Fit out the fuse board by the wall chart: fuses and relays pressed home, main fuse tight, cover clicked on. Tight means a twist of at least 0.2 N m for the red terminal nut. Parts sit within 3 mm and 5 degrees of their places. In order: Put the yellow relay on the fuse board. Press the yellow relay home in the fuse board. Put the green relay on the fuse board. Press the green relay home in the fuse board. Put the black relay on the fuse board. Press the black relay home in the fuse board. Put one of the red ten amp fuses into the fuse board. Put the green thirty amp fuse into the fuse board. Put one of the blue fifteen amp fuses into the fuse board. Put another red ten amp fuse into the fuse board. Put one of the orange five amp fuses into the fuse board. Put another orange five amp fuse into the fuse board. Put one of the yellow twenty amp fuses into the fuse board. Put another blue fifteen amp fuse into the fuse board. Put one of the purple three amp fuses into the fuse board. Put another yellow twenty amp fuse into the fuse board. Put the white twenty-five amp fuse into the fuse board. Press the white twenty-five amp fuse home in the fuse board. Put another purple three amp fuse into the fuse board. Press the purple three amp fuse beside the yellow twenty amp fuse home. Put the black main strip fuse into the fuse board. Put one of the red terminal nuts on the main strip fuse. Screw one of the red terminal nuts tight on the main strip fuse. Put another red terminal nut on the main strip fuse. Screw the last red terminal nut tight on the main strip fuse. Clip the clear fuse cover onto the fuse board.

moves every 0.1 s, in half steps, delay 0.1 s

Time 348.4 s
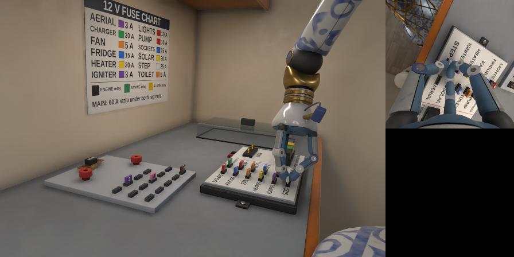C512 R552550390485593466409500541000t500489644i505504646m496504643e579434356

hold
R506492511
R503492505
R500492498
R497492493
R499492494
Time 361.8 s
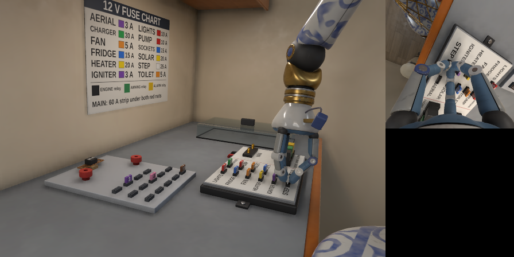C512 R553551388490597480409499541000t500491646i505506645m495505644e579431348

R504494511t500533474i466477462m534478463
R505492513t500536470i463476456m536477457
R505490515
R505490515
R505490515
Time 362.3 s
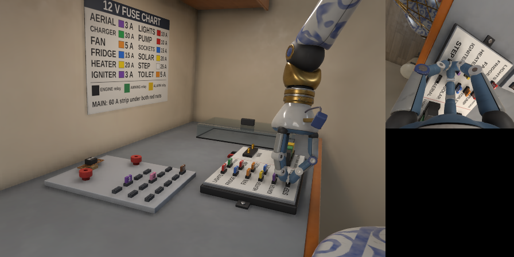C512 R553551389490597479409500541000t500491646i505505645m496505644e579432349

hold
hold
R507490516
hold
hold
R506490518
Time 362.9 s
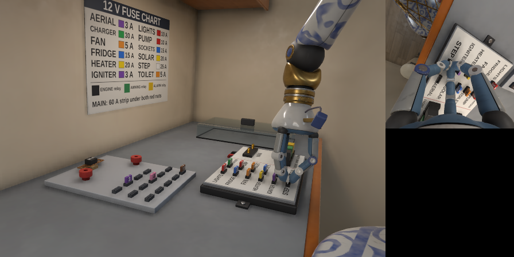C512 R553551389490597479409500541000t500491646i505505645m496505644e579432349

hold
R508490518
hold
hold
hold
